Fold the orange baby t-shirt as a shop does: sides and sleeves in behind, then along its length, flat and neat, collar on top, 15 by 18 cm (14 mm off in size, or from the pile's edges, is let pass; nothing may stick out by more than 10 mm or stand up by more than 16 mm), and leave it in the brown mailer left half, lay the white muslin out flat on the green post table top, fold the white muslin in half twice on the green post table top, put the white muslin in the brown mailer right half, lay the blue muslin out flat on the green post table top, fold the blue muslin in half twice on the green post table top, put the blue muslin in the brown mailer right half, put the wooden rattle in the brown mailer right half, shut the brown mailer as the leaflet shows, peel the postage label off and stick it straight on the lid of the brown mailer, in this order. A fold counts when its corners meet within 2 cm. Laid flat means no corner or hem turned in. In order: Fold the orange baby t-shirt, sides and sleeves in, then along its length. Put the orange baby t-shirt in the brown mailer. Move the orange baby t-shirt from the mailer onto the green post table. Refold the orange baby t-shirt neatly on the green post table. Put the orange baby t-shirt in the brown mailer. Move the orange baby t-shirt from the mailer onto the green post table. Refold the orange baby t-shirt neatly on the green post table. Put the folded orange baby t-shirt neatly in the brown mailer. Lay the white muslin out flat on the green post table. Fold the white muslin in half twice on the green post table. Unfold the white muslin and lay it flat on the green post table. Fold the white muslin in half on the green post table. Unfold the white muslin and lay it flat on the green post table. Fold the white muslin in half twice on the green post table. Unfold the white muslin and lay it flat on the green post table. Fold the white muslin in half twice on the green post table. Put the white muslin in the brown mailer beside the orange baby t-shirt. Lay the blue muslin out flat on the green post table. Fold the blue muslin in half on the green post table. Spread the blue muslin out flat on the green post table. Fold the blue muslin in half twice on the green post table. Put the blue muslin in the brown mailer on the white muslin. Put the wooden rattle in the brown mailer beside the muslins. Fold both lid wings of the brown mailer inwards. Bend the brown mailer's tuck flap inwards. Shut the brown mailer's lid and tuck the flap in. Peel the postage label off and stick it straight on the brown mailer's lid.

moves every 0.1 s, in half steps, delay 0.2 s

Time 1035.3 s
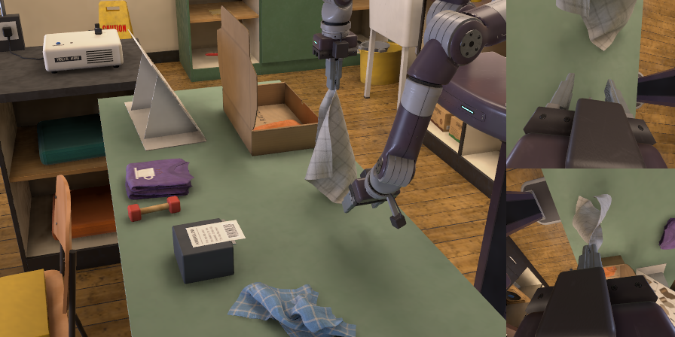C528 R551634607500600500404500473002e600539636 L563690560483575564596499527059e597583535

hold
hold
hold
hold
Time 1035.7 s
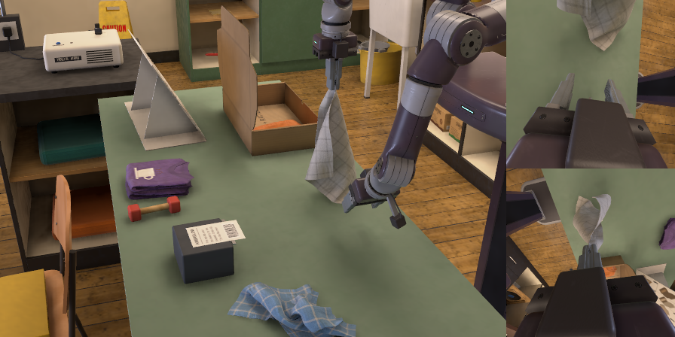C528 R551634607500600500404500473002e600539636 L563690560483575564596499527059e597583535

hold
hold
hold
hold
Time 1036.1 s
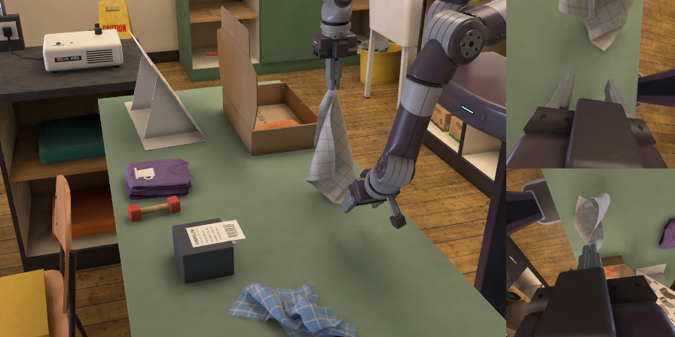C528 R551634607500600500404500473002e600539636 L563690560483575564596499527059e597583535

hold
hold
R504498501500504500500 L501496504
R507496503500510500500 L499496506
R507496503500516500500 L498494509
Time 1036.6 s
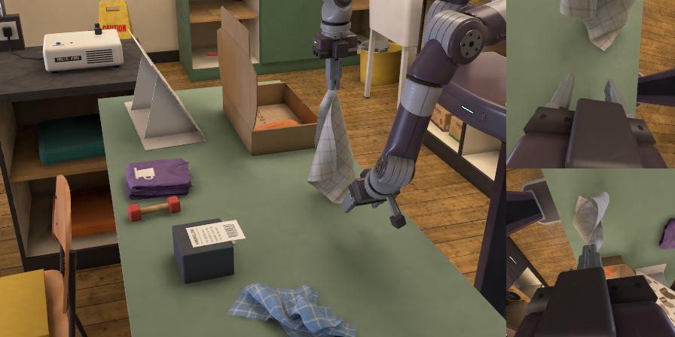C528 R551634607500600500403500475002e601539636 L563689560483575564596499527059e597583535

R509494502500518500500 L498492511
R511494504500520500500 L498490511
R511494504500524500500 L498490511
R511494502500526500500 L496490511
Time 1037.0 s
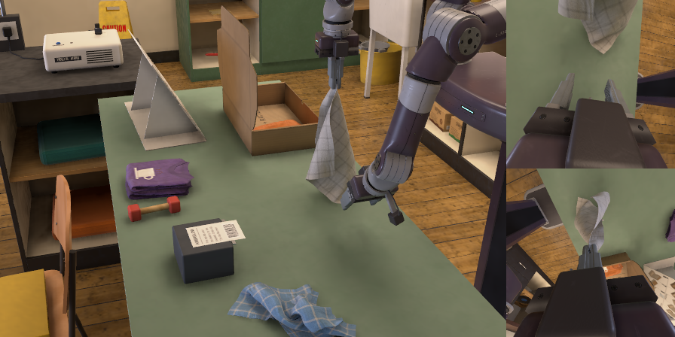C528 R552633607500600500401500488002e602538637 L562688562483575564596499527059e597582537

R511494502500524500500 L496492511
R509494504500524500500 L496490513
R511494504500524500500 L496490513
R511494504500524500500 L496490511
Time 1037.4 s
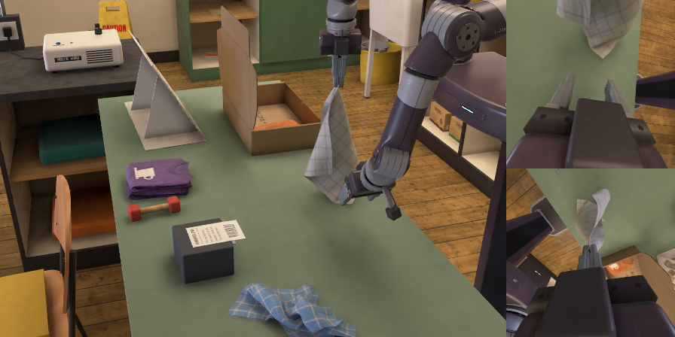C528 R554632607500600500400500507002e604537638 L561686565483575564596499527059e597580539

R511494504500524500500 L496490511
R511492504500524500500 L496490511
R511492502500524500500 L496490511
R511494502500526500500 L496490511
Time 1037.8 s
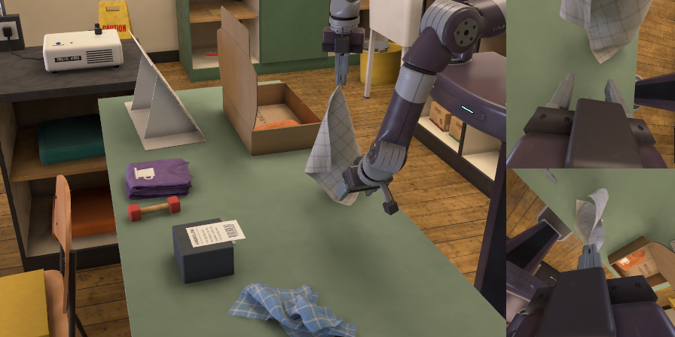C528 R556631608500600500403500526002e605536639 L559685567483575564596499527059e597579541

R511494504500524500500 L496490511
R511494504500524500500 L496490513
R511494502500524500500 L498492513
R511494502500524500500 L498492511
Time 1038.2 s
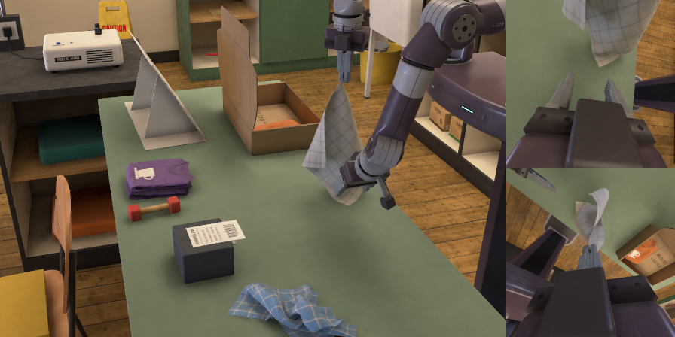C528 R558630608500600500410500544002e607535639 L558683570483575564596499527059e596578543

R511494504500524500500 L496490511
R511494504500524500500 L496490511
R511494502500524500500 L496490511
R511494502500524500500 L496490511
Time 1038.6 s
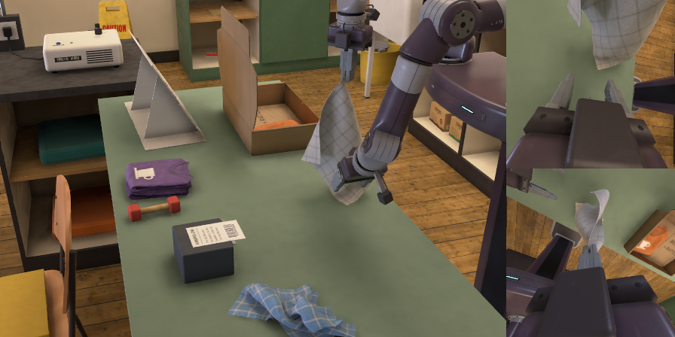C528 R560629609500600500420500560002e609534640 L557681572483575564596499527059e596576544

R511494504500524500500 L496490511500500500497
R511494504502524500500 L496490511
R511494502502524500500 L496490511
R511492502500526500500 L496490511
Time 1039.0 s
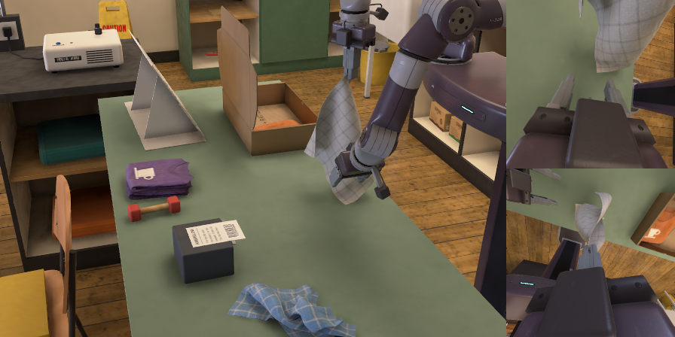C528 R562628609500600500433500574002e611534641 L556679574483575564596499527056e596575546

R511492504500526500500 L496490511
R511494504500524500500 L496490511
R511494504500524500500 L496490511
R511494502500524500500 L496490513
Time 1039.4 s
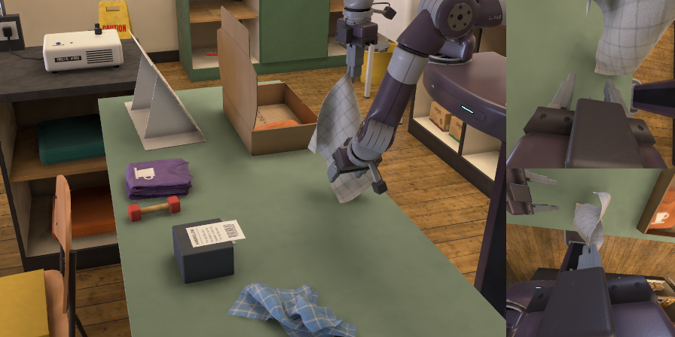C528 R564627610500600500448500586002e613533642 L555677576483575564596499527056e596574548

R511494502500524500500 L496490513
R511494502500522500500 L498492509
R511494502500520500500 L498492509
R509496502500516500500 L500494508
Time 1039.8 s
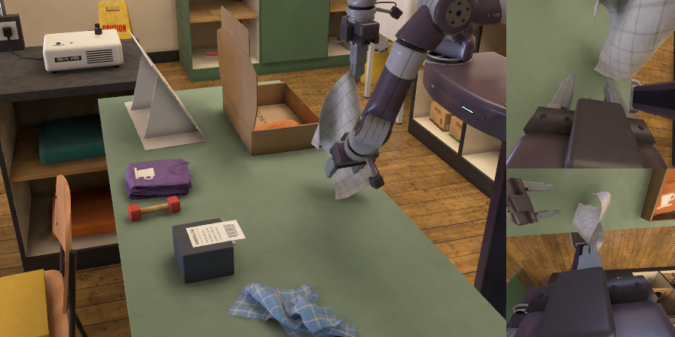C528 R566626610500600500465500594002e614532643 L553676579483575564596499527056e596572550

R507496503500510500500 L499496506
R504498501500506500500 L501496504
hold
L502498500
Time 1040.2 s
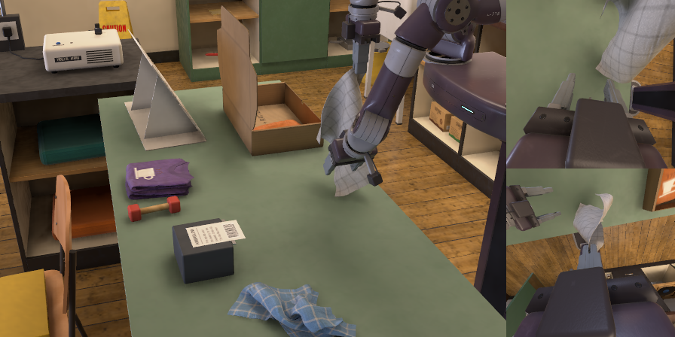C528 R567626610501600500473500596002e615532643 L553675580483575564596499527056e596572551

hold
hold
hold
hold
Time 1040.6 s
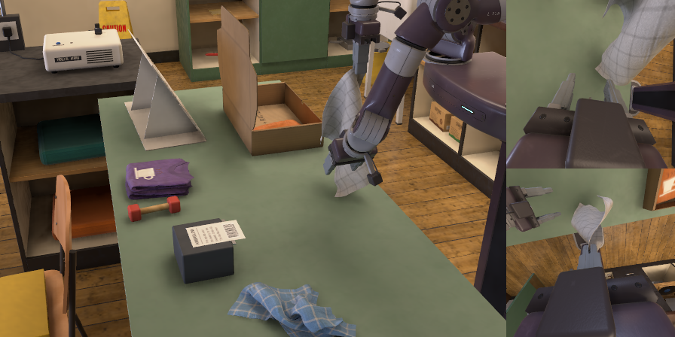C528 R567626610501600500473500596002e615532643 L553675580483575564596499527056e596572550

hold
hold
hold
hold
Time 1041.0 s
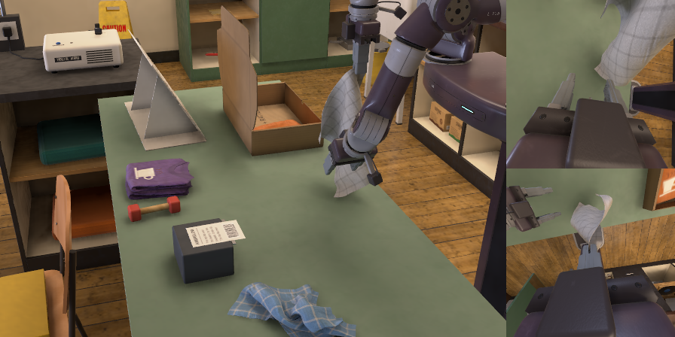C528 R567626610501600500473500596002e615532643 L553675580483575564596499527056e596572550

hold
hold
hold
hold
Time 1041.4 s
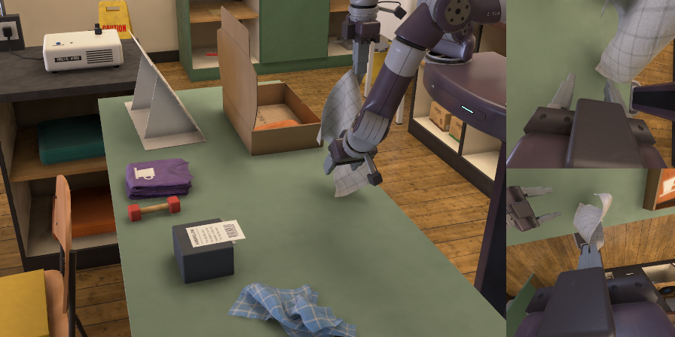C528 R567626610501600500473500596002e615532643 L553675580483575564596499527056e596572550

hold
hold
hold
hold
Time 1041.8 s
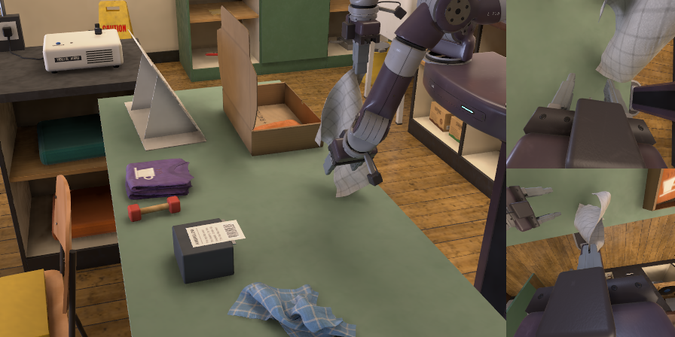C528 R567626610501600500473500596002e615532643 L553675580483575564596499527056e596572550

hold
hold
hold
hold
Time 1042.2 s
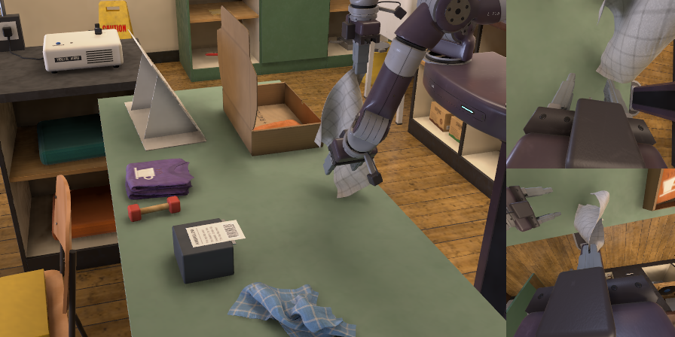C528 R567626610501600500473500596002e615532643 L553675580483575564596499527056e596572550

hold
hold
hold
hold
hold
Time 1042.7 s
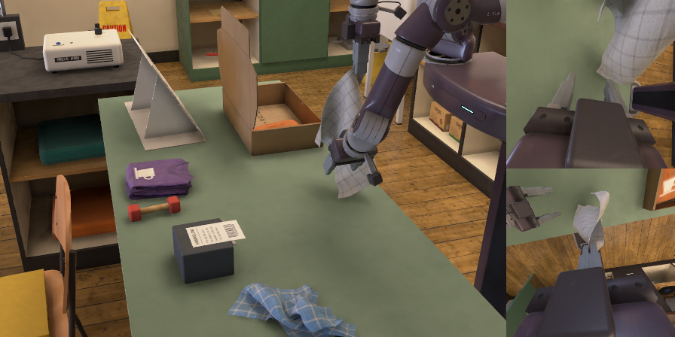C528 R567626610501600500473500596002e615532643 L553675580483575564596499527056e596572550

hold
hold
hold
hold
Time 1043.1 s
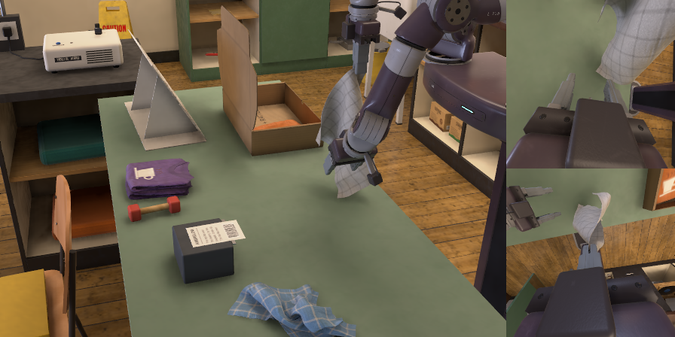C528 R567626610501600500473500596002e615532643 L553675580483575564596499527056e596572550

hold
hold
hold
L500496510502500500500
L498492521504500501496
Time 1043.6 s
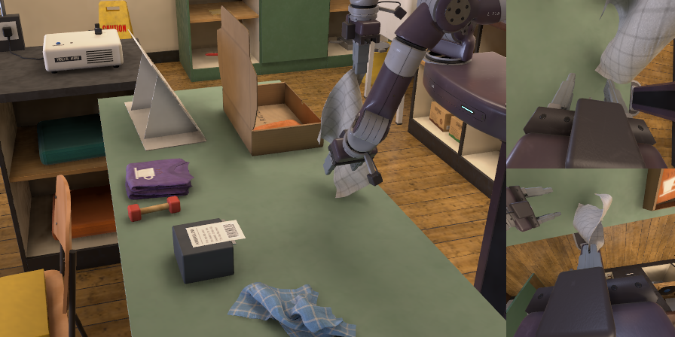C528 R567626610501600500473500596002e615532643 L553675580483575564596499527056e596572550

L495488529507500503500
L493486536509500502497
L490484543509500502500
L490482545511500504496
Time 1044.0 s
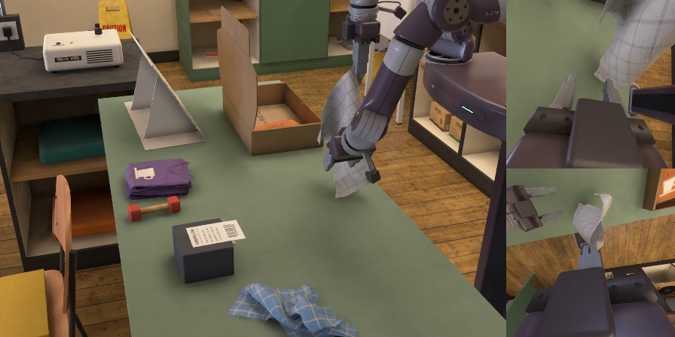C528 R567626610501600500473500596002e615532643 L552673585483572567596499526049e596572553

L490484547511500504500
L490486547511500504500
L490492547509500502500
L490498545507500503500
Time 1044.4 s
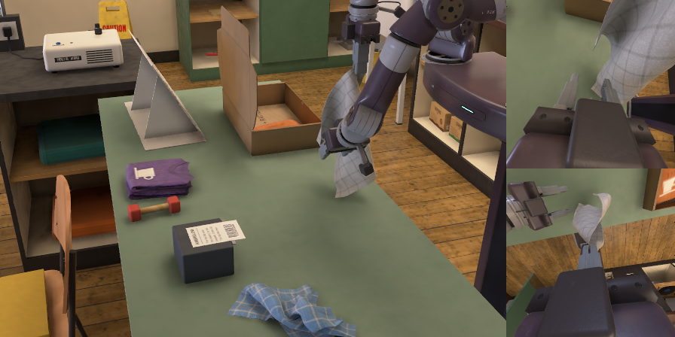C528 R567626610501600500473500596002e615532643 L549670595481567572597499526045e595573558

L492506544506498501500
L492514544504498501500
L493516540502500502500
L494514534502500502500
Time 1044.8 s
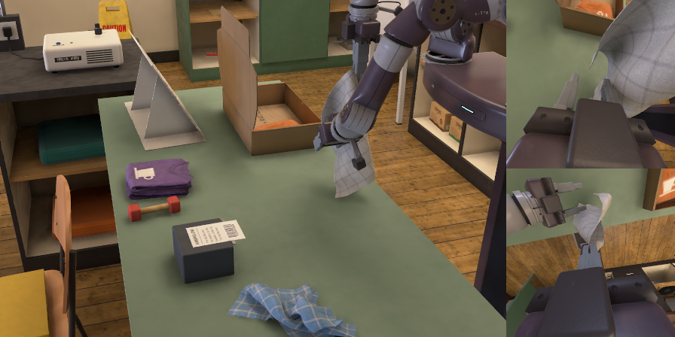C528 R567626610501600500473500596002e615532643 L547671605480563575596498527045e593576563

L495510527
L498508521502500502500
L500504510
hold
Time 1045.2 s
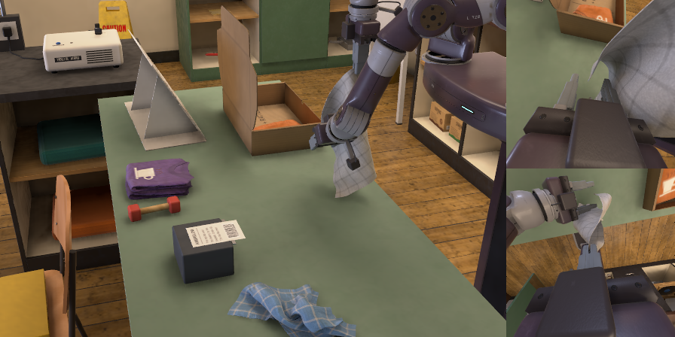C528 R567626610501600500473500596002e615532643 L545674613480562576596499526045e592580567

hold
hold
hold
hold
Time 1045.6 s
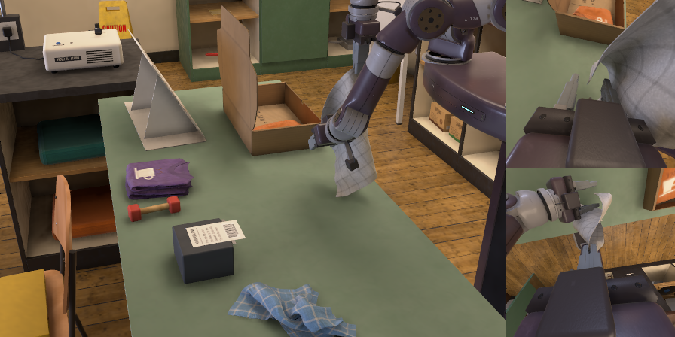C528 R567626610501600500473500596002e615532643 L545674613480561577596499526045e592580567

hold
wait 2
L502496500500500500485
L502496500500500500471
hold
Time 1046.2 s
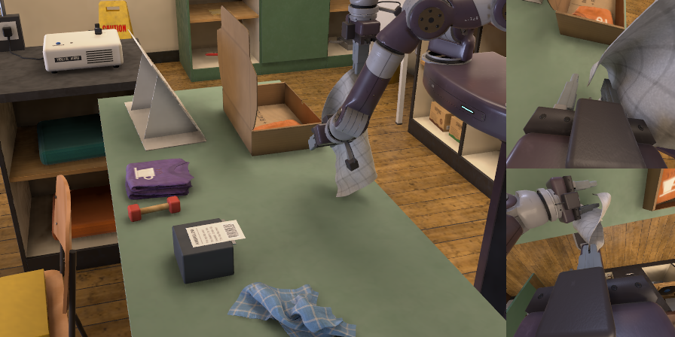C528 R567626610501600500473500596002e615532643 L545674613480561577596499526036e592580567

L504498499500500500491
hold
hold
L502498502500500500495
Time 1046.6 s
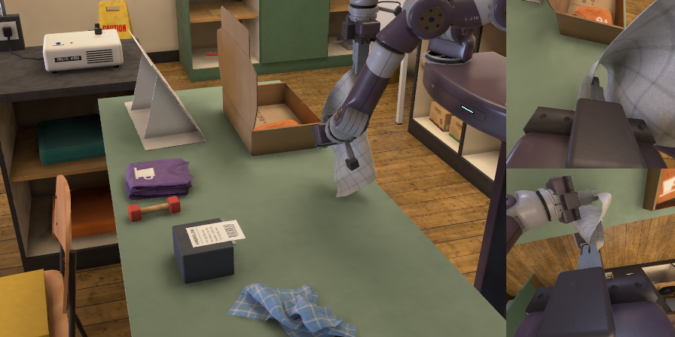C528 R567626610501600500473500596002e615532643 L545674613480561577596499526004e592580567

hold
hold
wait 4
R502498502500494502500 L505496493498500500500
R502498502500488502500 L509494484496500499500
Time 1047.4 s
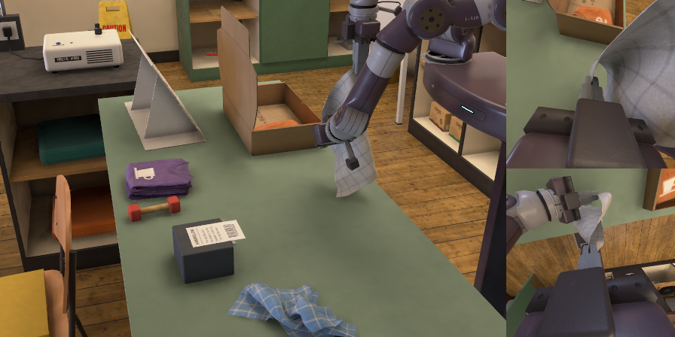C528 R567626610501600500473500596002e615532643 L545674613480561577596499526002e592580567

R504498501500482500500e500502500 L512492479493500497500e500478492
R504498501500478500500 L516490475491500498500
R502500502500474500500 L517488470489500498500
R502500502500472500500 L518488466489502496500
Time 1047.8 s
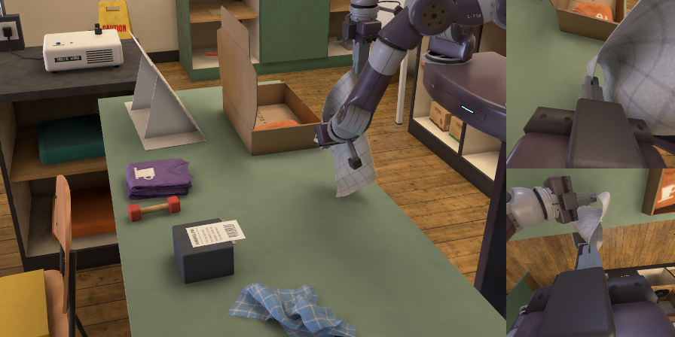C528 R567626611500600500463500593002e616532644 L547673610480564574596499527002e593576565

R502498502500470500500 L520488466489502496500
R503498504500470500500 L520486466487500496500
R505500503500470500500 L522484465487500496500
R505500503500470500500 L522482465487500496500
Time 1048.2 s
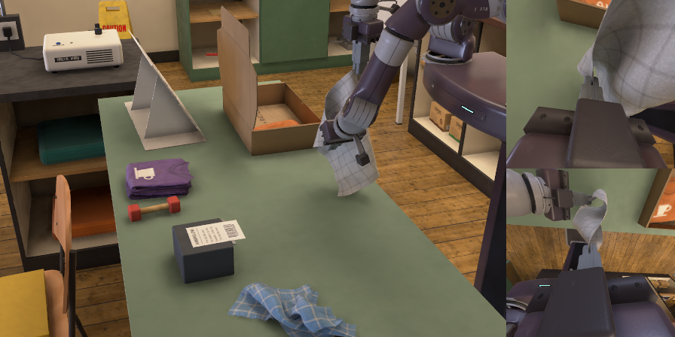C528 R567626611500600501443500583002e616532644 L551670602482570569596499527002e596569563

R505498503500470500500 L524480465485502495500
R503498504500472500500 L526478463480502494500
R503500506500472500500 L527474462478500494500
R505500505500470500500 L529470462478500494500
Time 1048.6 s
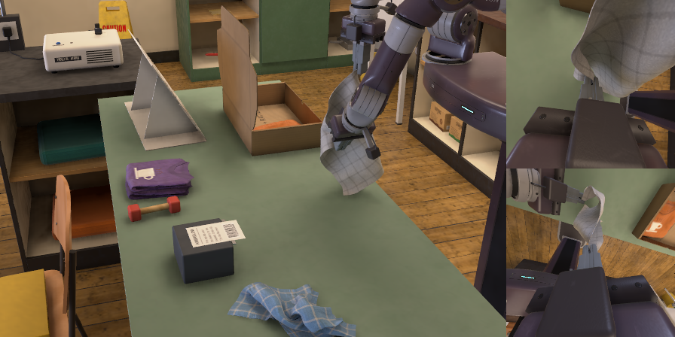C528 R568626612500600501426500567002e616532644 L555666594484578561596499527002e601561561

R505500505500470500500 L531464462478502494500
R503500507500470500500 L533462461478502494500
R503500507500470500500e498492500 L532462463478502492500e520474500
R505502507500470500500 L530462466478500492500
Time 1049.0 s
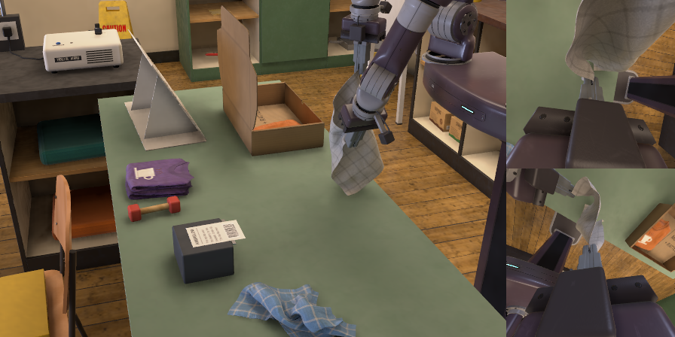C528 R568626613500600501413500549002e617532645 L562659585487587547596500527002e609551561

R505502505500470500500 L531460468478500494500
R505500505500470500500 L532458474478502494500
R505498507498470500500 L530458478476502492500
R505500507498472500500 L529458480476500490500
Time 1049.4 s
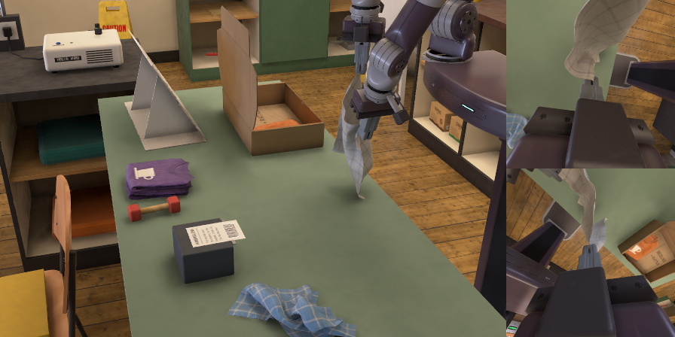C528 R568627614500600501404500527002e616531645 L568651577491594533596499527002e617542562

R505502505500472500500 L529456482476500492500
R505502505500470500500 L527454483476502492500
R505500505500470500500 L527452483476502490500
R505500505500470500500 L528450485474500493500
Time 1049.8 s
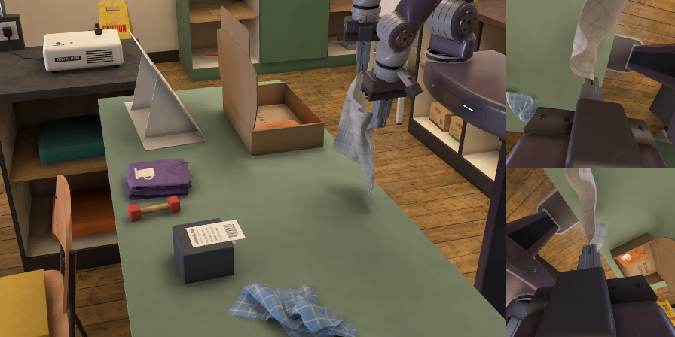C528 R569627615500600500400500504002e617531645 L575642573496599516596499527002e626535565

R505500505500474500500 L526454485477500494500
R505500505500476500500 L522460488478500494500
R503500506500480500500 L519468490482500493500
R503500504500486500500 L513474492487500496500
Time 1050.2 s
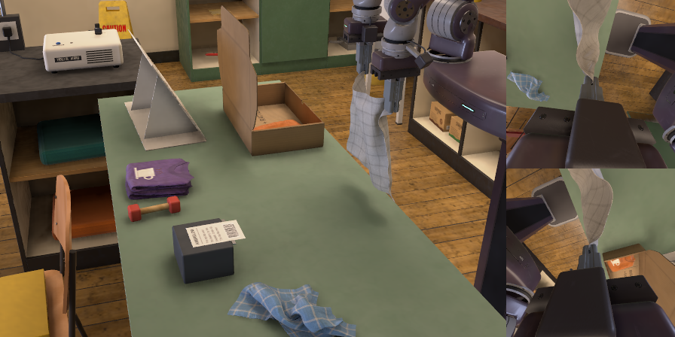C528 R570628616500600500402500482002e618531646 L580631569501600499596499526002e634531567

L507486495
L504496499498500498500
hold
hold
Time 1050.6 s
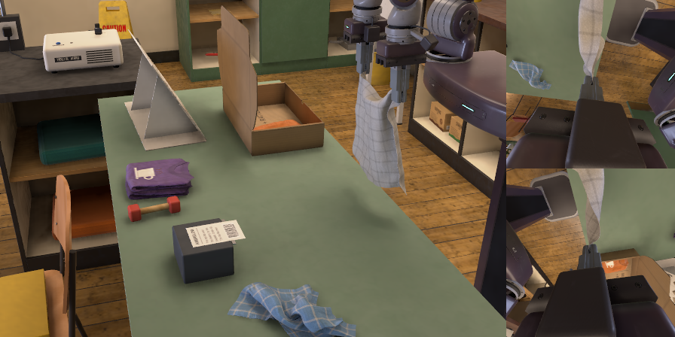C528 R570628617500600500403500474002e618530646 L582627568503600491596499527002e636530567

hold
hold
hold
hold
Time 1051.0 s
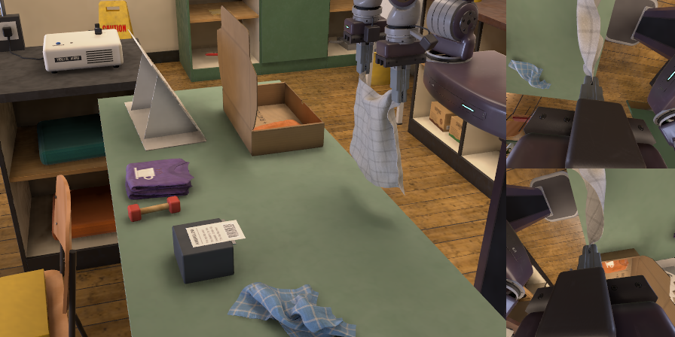C528 R570628617500600500403500474002e618530646 L582627568504599491596499527002e636530567

hold
R502498502500498500500
hold
hold
